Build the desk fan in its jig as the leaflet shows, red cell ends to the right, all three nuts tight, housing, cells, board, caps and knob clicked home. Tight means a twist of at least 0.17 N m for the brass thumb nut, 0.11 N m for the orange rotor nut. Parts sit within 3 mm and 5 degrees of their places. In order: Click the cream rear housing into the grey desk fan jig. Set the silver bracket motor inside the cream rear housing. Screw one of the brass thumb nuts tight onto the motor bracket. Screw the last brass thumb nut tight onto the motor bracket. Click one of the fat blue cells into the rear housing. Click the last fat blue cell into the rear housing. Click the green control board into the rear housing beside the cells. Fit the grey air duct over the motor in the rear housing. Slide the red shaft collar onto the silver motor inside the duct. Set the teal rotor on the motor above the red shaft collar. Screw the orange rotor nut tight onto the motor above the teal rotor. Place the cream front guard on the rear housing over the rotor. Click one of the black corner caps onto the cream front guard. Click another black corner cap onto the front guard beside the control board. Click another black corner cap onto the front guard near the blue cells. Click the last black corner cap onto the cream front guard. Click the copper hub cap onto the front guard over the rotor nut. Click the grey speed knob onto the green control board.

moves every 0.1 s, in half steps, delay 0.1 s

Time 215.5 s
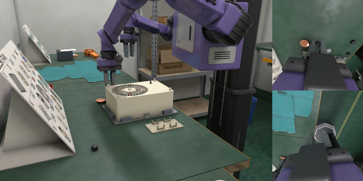C519 R490565591500600500575500567031e556535637 L472578488500600500593500538016e516477430

L505428407e551470419
L505438407e550478423
L506452411
L504474427
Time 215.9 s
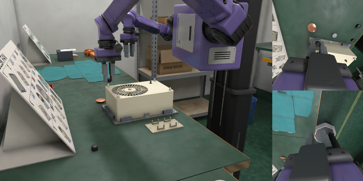C519 R490565591500600500575500567031e556535637 L473566472500600500593500537016e525473416

L503492449
L500502473
L501502488
hold
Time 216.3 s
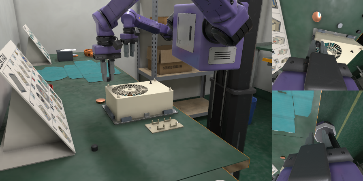C519 R490565591500600500575500567031e556535637 L473564464500600500593500538016e528472412

hold
hold
L500508502
L500518502502498500500
L500524502
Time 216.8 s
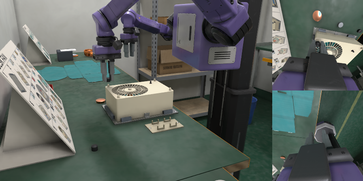C519 R490565591500600500575500567031e556534637 L473564464500600500593500538016e528473412

L502524500
L500522500
L500522500
L500522500
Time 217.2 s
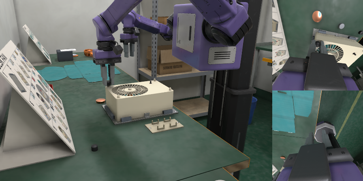C519 R490565591500600500575500567031e556534637 L473568464500600501592500538016e527474412

L500522500
L500530500
L500534500
L500528500e490516498
